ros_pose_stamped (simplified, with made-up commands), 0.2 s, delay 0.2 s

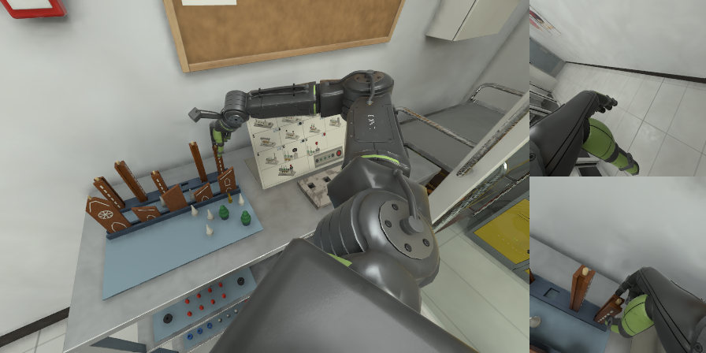R 535 -396 139, 9 19 -98, 90 -44 0, 23, tips 15 20 124, 15 73 126, 7 43 74, -10 40 66, -21 39 60. L 269 482 256, 0 0 -100, -85 -53 -1, 96, tips 15 12 123, 21 -106 124, 4 -106 125, -13 -107 122, -28 -104 102. Base. Head -52 46. Camera 70 -64 565, 43 -55 -72, -79 -61 0
right_pose: {position: {x: 0.5348, y: -0.3956, z: 0.1390}, orientation: {x: -0.843, y: -0.528, z: -0.088, w: 0.056}}
right_gripper: {position: 0.0229}
right_thumb: {thumb_x: 0.0150, thumb_y: 0.0203, thumb_z: 0.1243}
right_index: {index_x: 0.0152, index_y: 0.0732, index_z: 0.1257}
right_middle: {middle_x: 0.0065, middle_y: 0.0432, middle_z: 0.0739}
right_ring: {ring_x: -0.0097, ring_y: 0.0401, ring_z: 0.0659}
right_little: {little_x: -0.0214, little_y: 0.0391, little_z: 0.0597}
left_pose: {position: {x: 0.2692, y: 0.4824, z: 0.2556}, orientation: {x: -0.874, y: 0.486, z: -0.001, w: 0.003}}
left_gripper: {position: 0.0960}
left_thumb: {thumb_x: 0.0150, thumb_y: 0.0120, thumb_z: 0.1231}
left_index: {index_x: 0.0211, index_y: -0.1057, index_z: 0.1242}
left_middle: {middle_x: 0.0040, middle_y: -0.1062, middle_z: 0.1253}
left_ring: {ring_x: -0.0126, ring_y: -0.1069, ring_z: 0.1215}
left_little: {little_x: -0.0281, little_y: -0.1044, little_z: 0.1022}
base: {forward: 0.0000, left: 0.0000, turn_left: 0.000}
head: {pan: -0.913, tilt: 0.798}

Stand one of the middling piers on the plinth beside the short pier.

right_pose: {position: {x: 0.5349, y: -0.3955, z: 0.1389}, orientation: {x: -0.843, y: -0.528, z: -0.088, w: 0.056}}
right_gripper: {position: 0.0126}
right_thumb: {thumb_x: 0.0150, thumb_y: 0.0271, thumb_z: 0.1243}
right_index: {index_x: 0.0152, index_y: 0.0645, index_z: 0.1258}
right_middle: {middle_x: 0.0062, middle_y: 0.0433, middle_z: 0.0735}
right_ring: {ring_x: -0.0098, ring_y: 0.0399, ring_z: 0.0655}
right_little: {little_x: -0.0216, little_y: 0.0392, little_z: 0.0593}
left_pose: {position: {x: 0.2693, y: 0.4826, z: 0.2555}, orientation: {x: -0.874, y: 0.486, z: -0.001, w: 0.003}}
base: {forward: -0.0001, left: -0.0001, turn_left: 0.000}
